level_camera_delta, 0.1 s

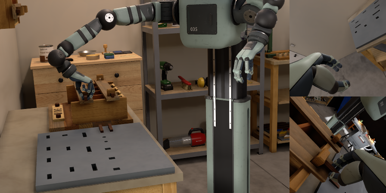R -264 398 1730, 4 100 0, 99 -4 16, 8, tips 13 28 104, 20 48 106, 5 48 105, -9 36 47. L 305 270 1337, 0 100 0, 74 0 67, 35, tips 13 -16 104, 20 -63 105, 5 -63 105, -8 -34 55. Base. Camera 540, -1 23 97, 100 5 0

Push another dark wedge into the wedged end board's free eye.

R501500506501493501492t501510497i499494498m500496498r500500500 L500500500500500500499t500500500i500500500m500501500r500500500 B500500500
